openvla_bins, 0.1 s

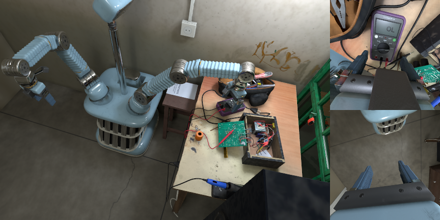R -580 -49 1034, 5 54 84, 93 28 -24, 73. L 348 -40 1147, -10 59 80, 34 78 -53, 94. Camera 1729, 4 -58 -82

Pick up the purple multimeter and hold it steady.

144 130 128 134 143 130 185 124 131 133 128 128 128 255
